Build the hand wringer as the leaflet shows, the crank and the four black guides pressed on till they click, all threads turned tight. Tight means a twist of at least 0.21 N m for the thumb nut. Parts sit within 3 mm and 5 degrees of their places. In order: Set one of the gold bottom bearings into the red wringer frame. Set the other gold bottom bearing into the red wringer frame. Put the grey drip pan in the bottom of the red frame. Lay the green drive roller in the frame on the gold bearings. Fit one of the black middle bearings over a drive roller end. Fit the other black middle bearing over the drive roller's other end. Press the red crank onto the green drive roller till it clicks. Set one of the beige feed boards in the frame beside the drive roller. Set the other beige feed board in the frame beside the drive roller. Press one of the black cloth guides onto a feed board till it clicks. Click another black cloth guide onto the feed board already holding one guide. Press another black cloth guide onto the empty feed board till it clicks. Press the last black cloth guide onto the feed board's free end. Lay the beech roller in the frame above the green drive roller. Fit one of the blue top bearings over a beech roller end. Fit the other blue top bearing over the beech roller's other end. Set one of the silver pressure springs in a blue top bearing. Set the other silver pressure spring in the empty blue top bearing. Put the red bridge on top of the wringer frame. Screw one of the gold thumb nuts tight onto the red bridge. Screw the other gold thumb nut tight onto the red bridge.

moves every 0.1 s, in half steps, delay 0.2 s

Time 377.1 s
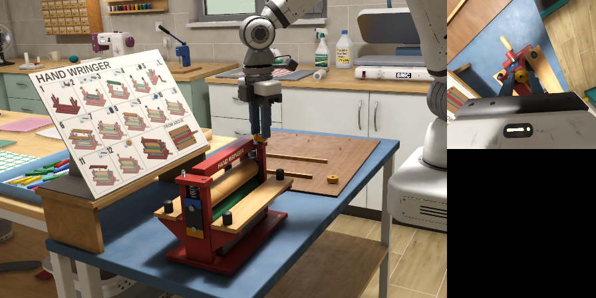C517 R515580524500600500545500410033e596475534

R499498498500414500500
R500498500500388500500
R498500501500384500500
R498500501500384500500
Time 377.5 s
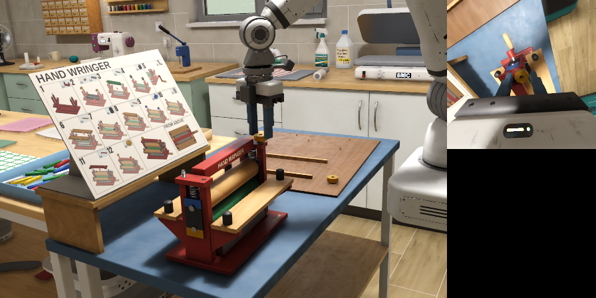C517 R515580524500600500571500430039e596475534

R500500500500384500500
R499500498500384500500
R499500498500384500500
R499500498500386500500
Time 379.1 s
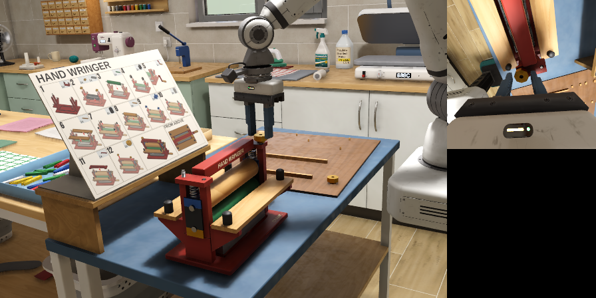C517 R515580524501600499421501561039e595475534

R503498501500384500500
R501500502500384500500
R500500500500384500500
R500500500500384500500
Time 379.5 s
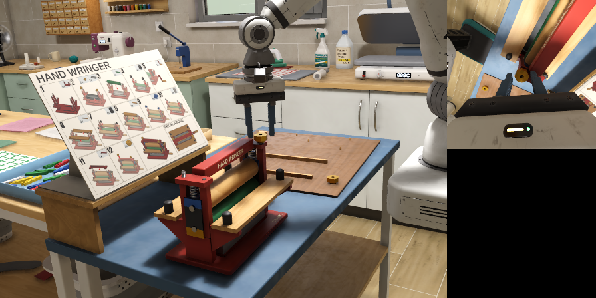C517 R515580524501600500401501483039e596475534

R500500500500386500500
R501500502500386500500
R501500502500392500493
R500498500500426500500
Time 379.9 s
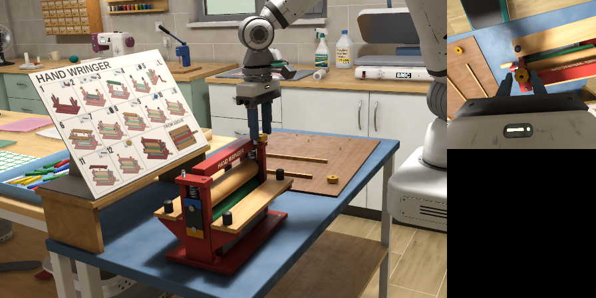C517 R515580524501600500445501417039e595475534

R500500500500464500493
R500500500500488500493
hold
R501500502500500500493
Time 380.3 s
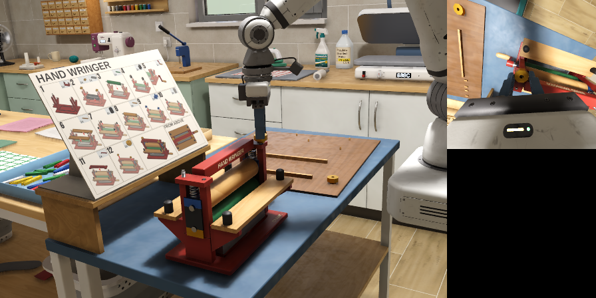C517 R515580524501600500486500401031e595475534

R501500502500502500504
hold
hold
R500500500500546500500
R500500500500590500500
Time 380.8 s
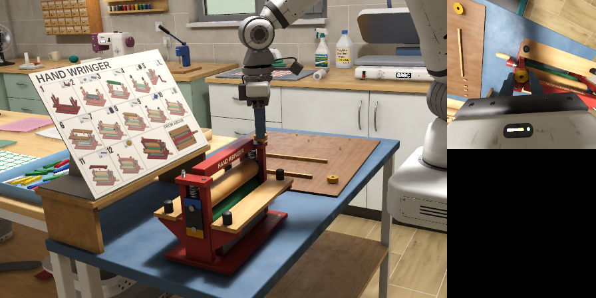C517 R515580524501600500486500401031e596475534

R500500500500614500500
R500500500500616500500
R500500500500616500500
R500498500500616500500
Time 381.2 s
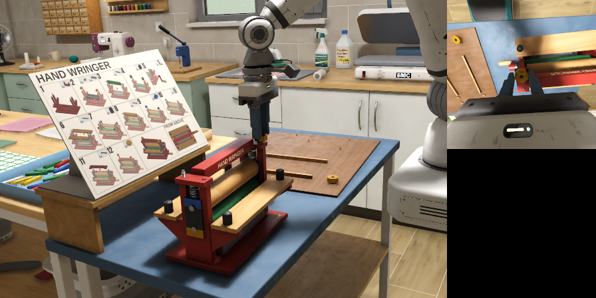C517 R515580524501600500440500420031e596475534

R500498500500616500500
R500500500500616500500
R500500500500616500500
R500500500500616500500
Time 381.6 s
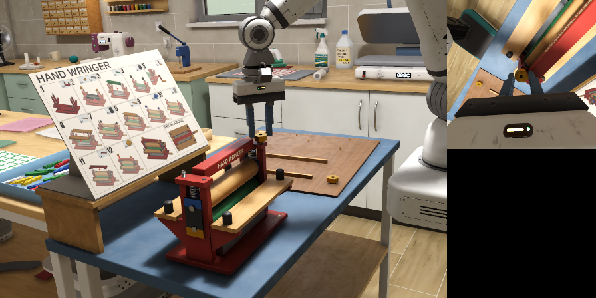C517 R515580524500600500401500489030e596475534

R500500500500616500500
R500500500500616500500
R500500500500616500500
R500500500500616500500
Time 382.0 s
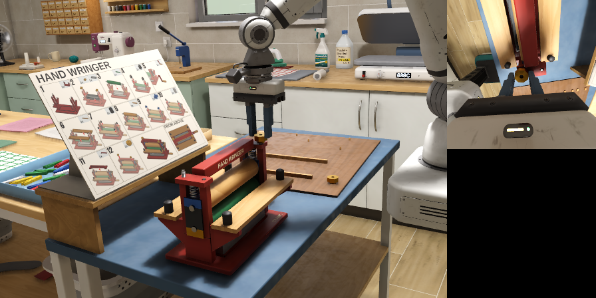C517 R515580524500600500424500565030e596475534

R500500500500616500500
R500500500500616500500
R500500500500616500500
R500500500500616500500
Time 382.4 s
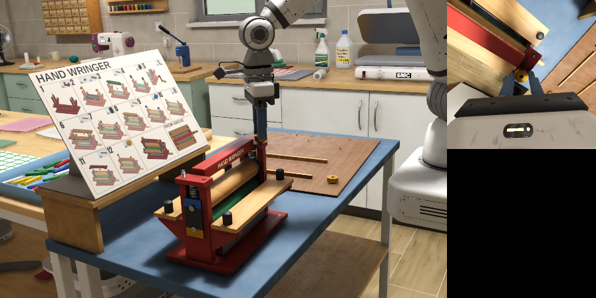C517 R515580524500600500496500600030e596475534

R500500500500616500500
R500500500500616500500
R501500502500616500500
R501500502500616500500
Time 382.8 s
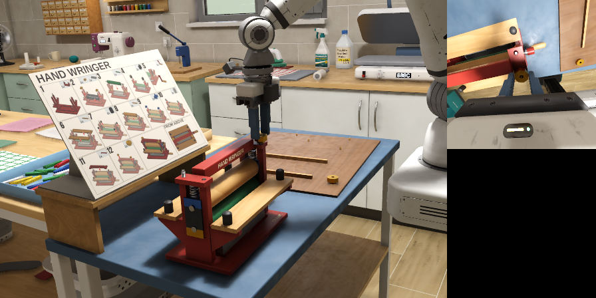C517 R515580524500600500570500571030e595475534

R501500502500616500500
R501500502500616500500
R501500502500616500500
R501500502500616500500
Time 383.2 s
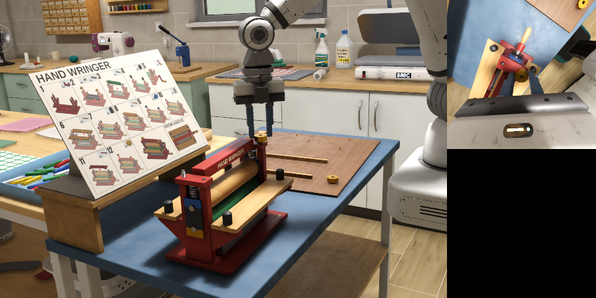C517 R515580524500600500600500497030e595475534

R501500502500616500500
R501498502500610500510
R501498502502574499508
R501498502502526499500
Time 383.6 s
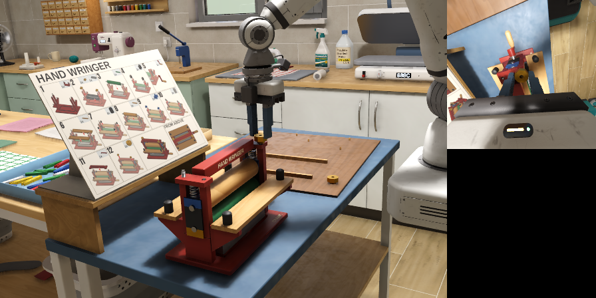C517 R515580524500600500566500425030e596475534

R500500500500462500500
R499500498500414500500
R500500500500390500500
R500500500500384500500
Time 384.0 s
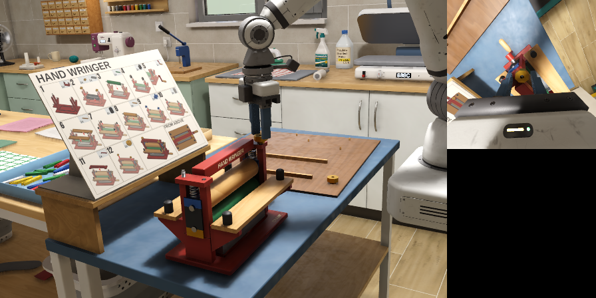C517 R515580524501600500548500412038e595475534

R500500500500384500500
R498500501500384500500
R498498501500384500500
R500498500500386500500
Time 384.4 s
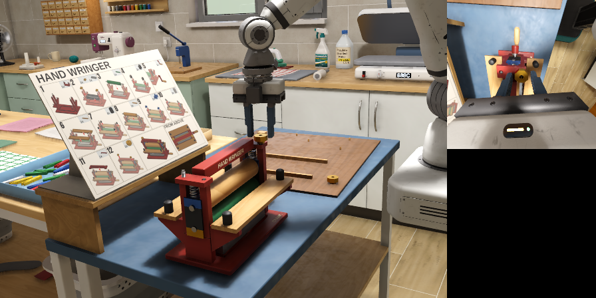C517 R515580524500600500596500473038e596475534

R499500498500386500500
R499500498500384500500
R499500498500384500500
R500500500500386500500
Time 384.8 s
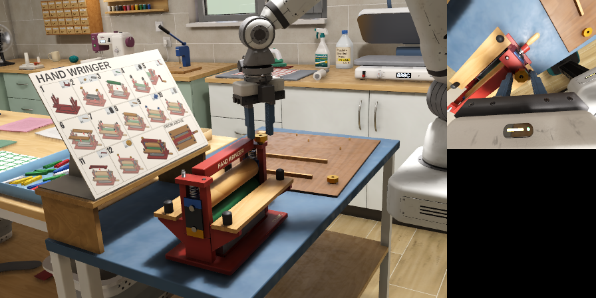C517 R515580524500600500586500552038e596475534

R502500499500386500500
R500500500500384500500
R500500500500384500500
R500500500500384500500
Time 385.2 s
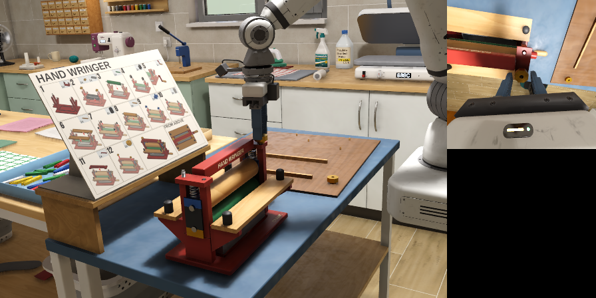C517 R515580524500600500521500598038e596475534

R502498499500386500500
R502498499500386500500
R502498499500384500500
R500500500502384499500
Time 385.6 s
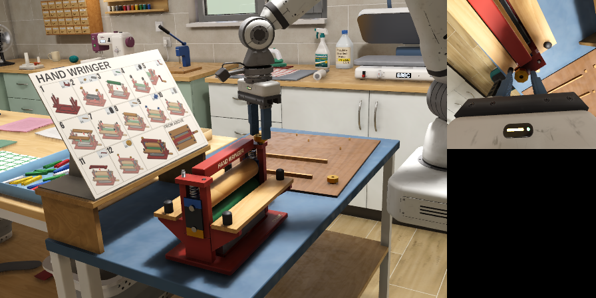C517 R515580524500600499443501582038e596475534

R500500500502384499500
R502500499500386500500
R503500501500386500500
R501500502500384500500
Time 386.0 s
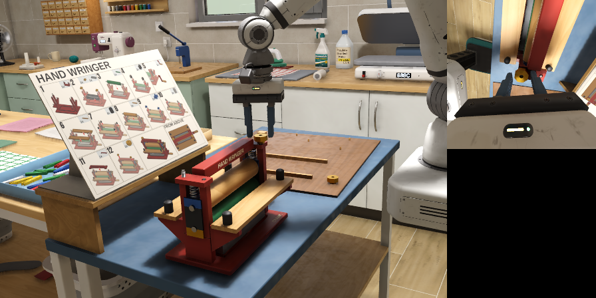C517 R515580524501600500401501515038e595475534

R501500502500384500500
R500500500500386500500
R501500502500386500500
R500500500500392500493
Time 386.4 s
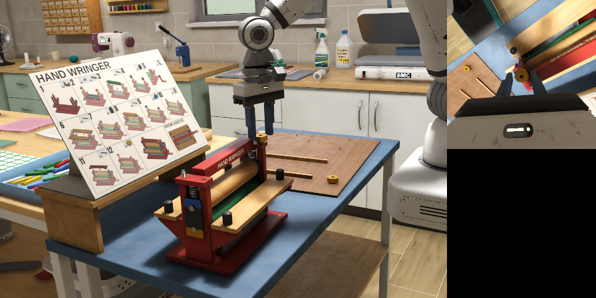C517 R515580524501600500421501438038e595475534

R500500500500426500500
R500498500500464500500
R501498502500488500493
hold
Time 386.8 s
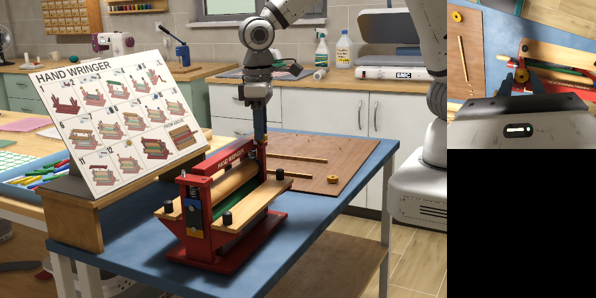C517 R515580524501600501480501402032e595475534

R501500502500500500493
hold
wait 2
R500500500500540500500
R500500500500578500500
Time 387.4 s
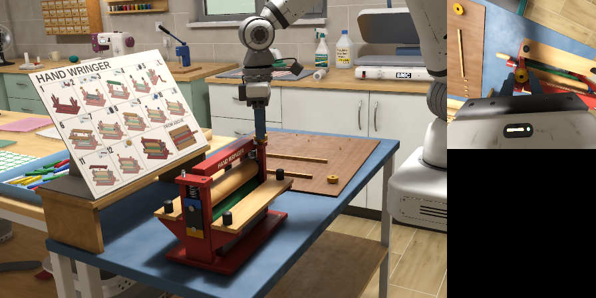C517 R515580524501600501486501401030e596475534

R500500500500598500500
R500500500500598500500
R500500500500598500500
R500500500500598500500
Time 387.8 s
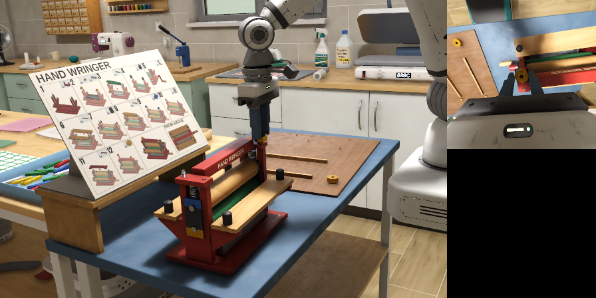C517 R515580524501600500438501421030e595475534

R500500500500598500500
R500500500500598500500
R500500500500598500500
R500500500500598500500
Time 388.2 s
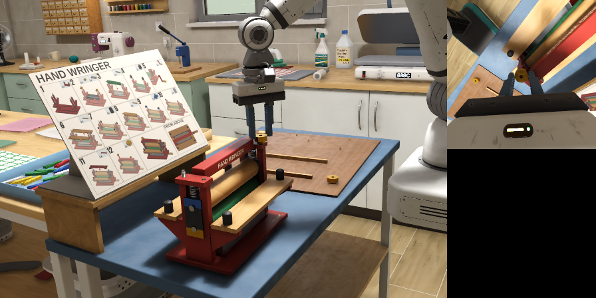C517 R515580524501600500402501479030e595475534

R500500500500598500500
R500500500500594500500
R500500500500576500500
R500500500500556500500
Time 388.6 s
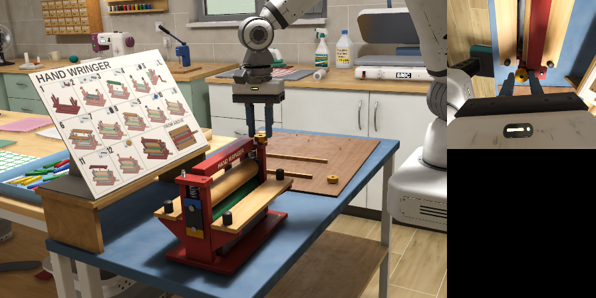C517 R515580524501600499411501546030e595475534

R500500500500544500500
R500500500500542500500
R500500500500542500500
R500500500500544500500
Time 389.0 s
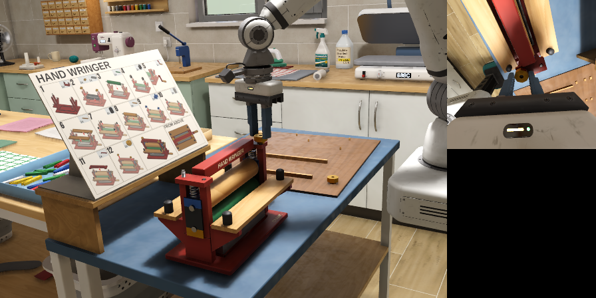C517 R515580524501600499436501577030e595475534

R500500500500542500500
R500500500500542500500
R500500500500542500500
R500500500500542500500
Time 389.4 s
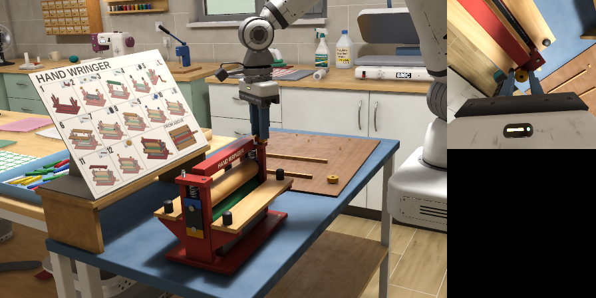C517 R515580524500600499463501593030e595475534

R500500500500542500500
R500500500500544500500
R500500500500544500500
R500500500500542500500
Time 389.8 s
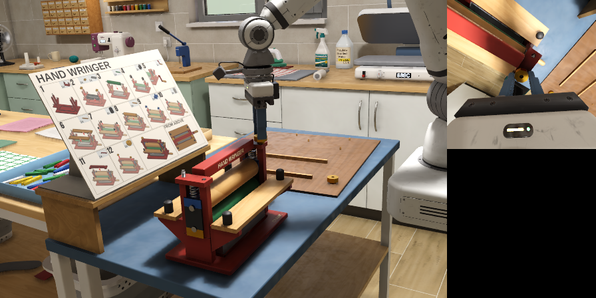C517 R515580524500600499492501600030e595475534

R500500500500484500500
R500500500500470500504
hold
hold
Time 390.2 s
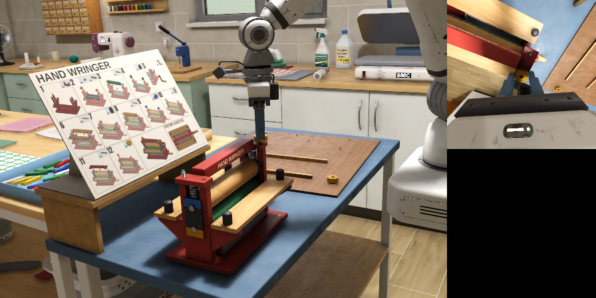C517 R515580524500600499498501600031e595475534

hold
R500500500500518500500
R500500500500534500500
R500500500500530500500
hold
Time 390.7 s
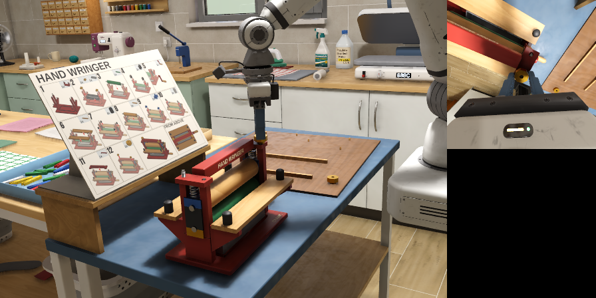C517 R514580524500600500504500600031e595475534

hold
hold
R500500500500502500510
R500500500500502500509
hold
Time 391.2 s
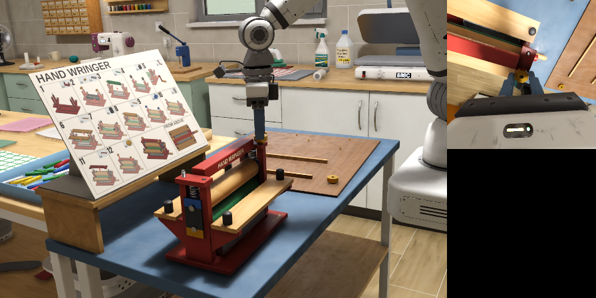C517 R514580524500600500513500599031e595475534

hold
hold
hold
R500480500
R500460500500498500500
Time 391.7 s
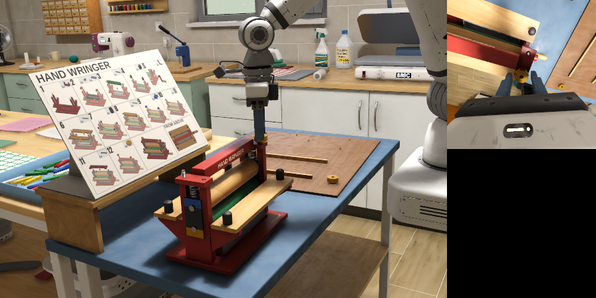C517 R514581524500600500514500599040e595475534

R502452499
R500460500
R500476500
hold
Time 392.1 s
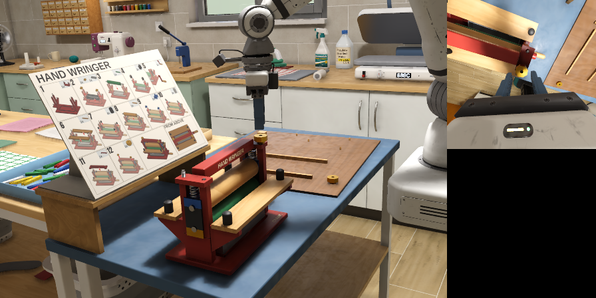C517 R515573524500600500513500599040e598474535

R500498500
hold
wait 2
R500498500
Re503508501
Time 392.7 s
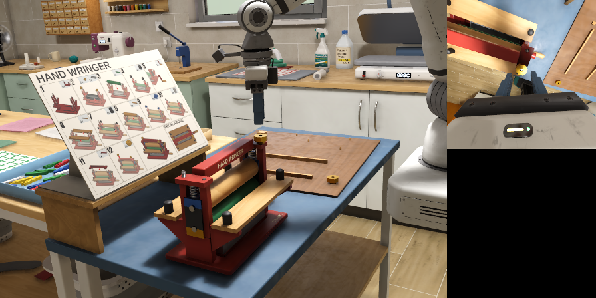C517 R514571524500600500513500599040e599474535

R500498500e507516500
Re511524502
Re513528501
Re513534501
Re513534501
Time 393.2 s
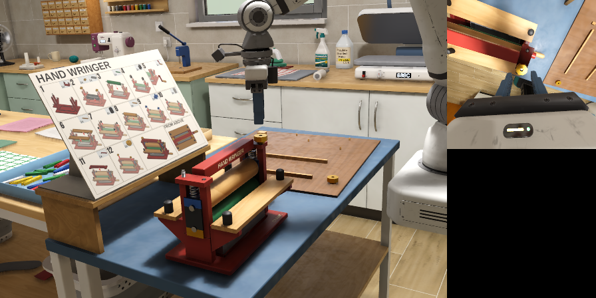C517 R514571524500600500513500599040e600476535

Re513534501
Re510530501
R503502501e507524500
Re504516499
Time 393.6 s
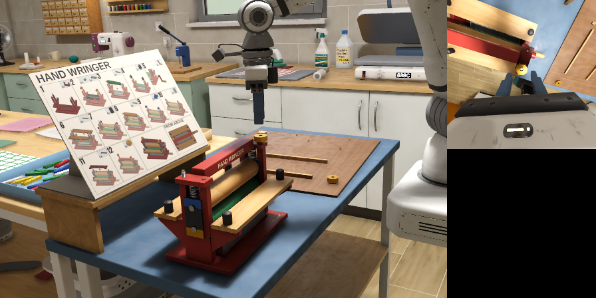C517 R514571524500600500513500599040e603483535

hold
hold
hold
hold
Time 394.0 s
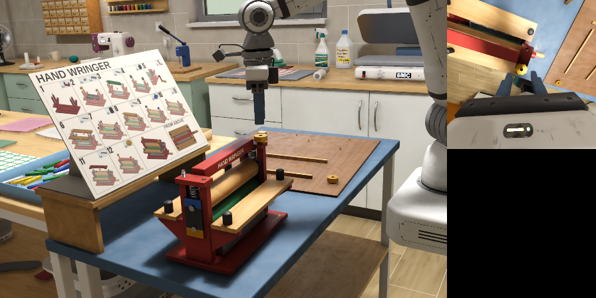C517 R514571524500600500513500599040e604487535

R501476502
R509456506500500500503
R534466526500498500500
R557496547500494500500
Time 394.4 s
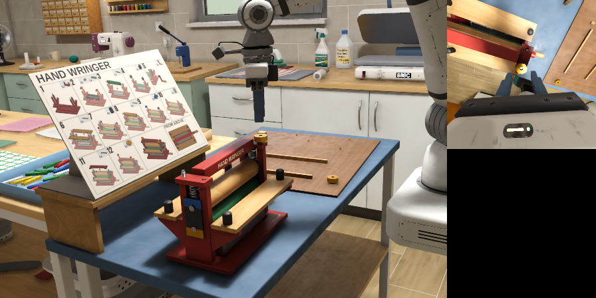C517 R514568524500600500513500599040e604487535

R569528558500488500500
R570548559500482500500
R569560555500478500500
R567564554502474499500
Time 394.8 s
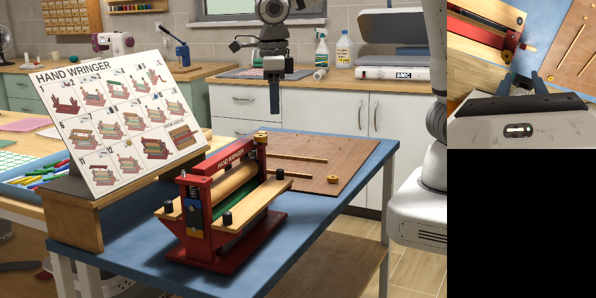C517 R526569534500600499507501600043e614484538

R567564554502472499500
R567564554502470499500
R567562554500470500500
R567564554500470500500
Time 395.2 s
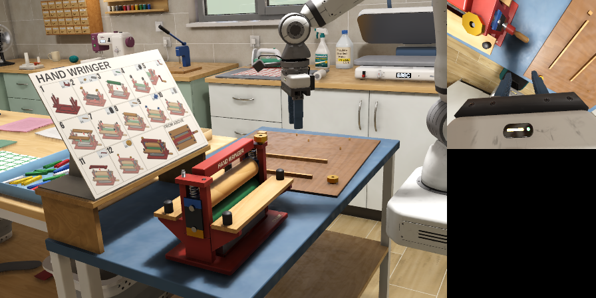C517 R539582545500600500488500599043e623482540

R565564555502470499500
R564566554502472499500
R563570552502478499500
R558574548500482500500
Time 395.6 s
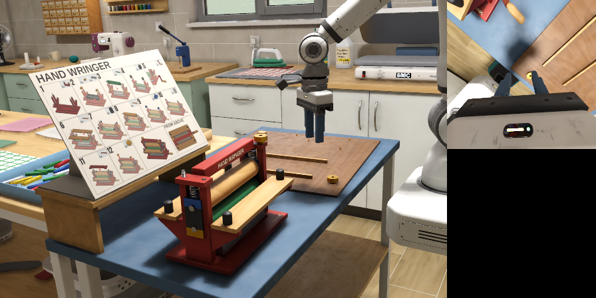C517 R553595556500600500467501594043e628482541

R548580540500488500500
R538582532502494499500
R522572519
R508554509
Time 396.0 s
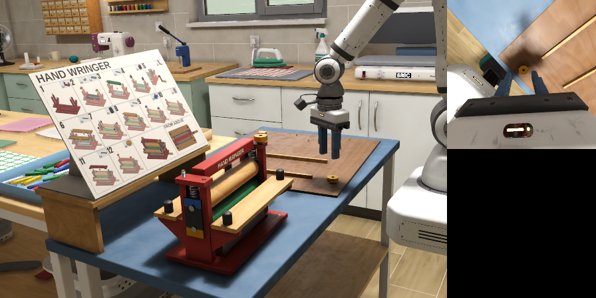C517 R564611566500600499457501590043e624482543

R501530502
hold
hold
hold
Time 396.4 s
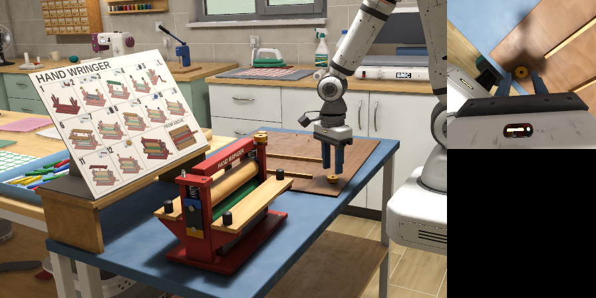C517 R566621568501600500456501590043e615484548

R500514500
R500526500499500503500
R500530500
R500524500
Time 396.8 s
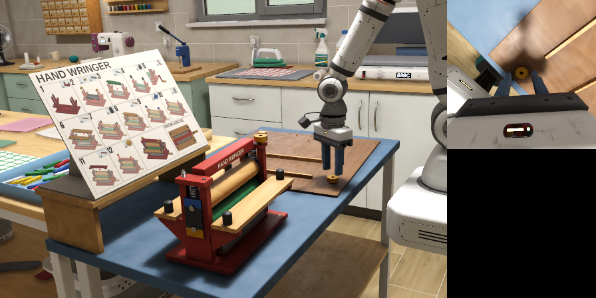C517 R566622567501600500456500590043e614484548

R502514499
hold
hold
R500500500500500500493
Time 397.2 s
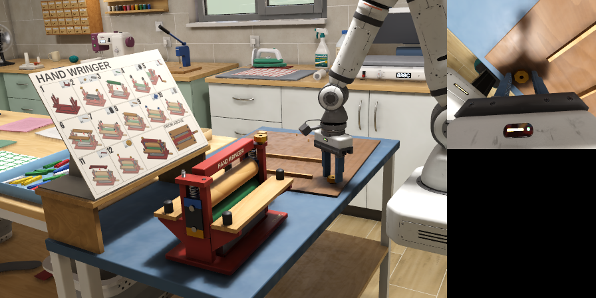C517 R566627567500600500456500590043e609486550

hold
hold
R500500500500500500493
hold
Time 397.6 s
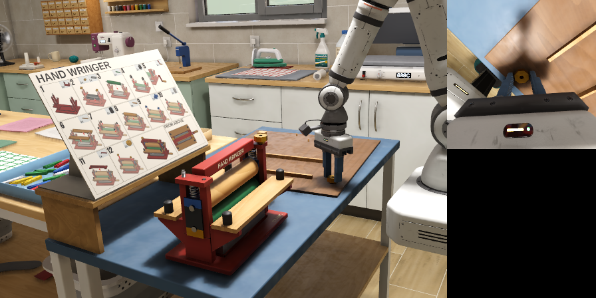C517 R566627567499600500456500590036e609486550

R500500500500500500493
hold
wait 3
R499474498
R496446493
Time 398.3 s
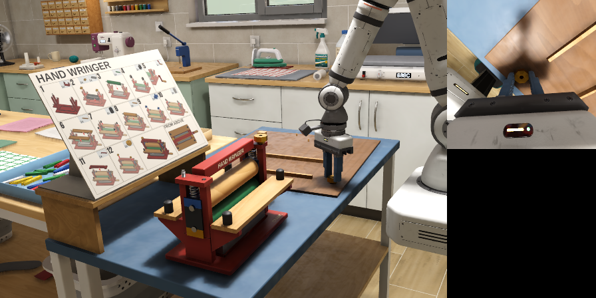C517 R566627567499600500456500590031e609486550

R483422470501494502500
R468416444500488500500
R451420417500472500500
R442432400497456499500
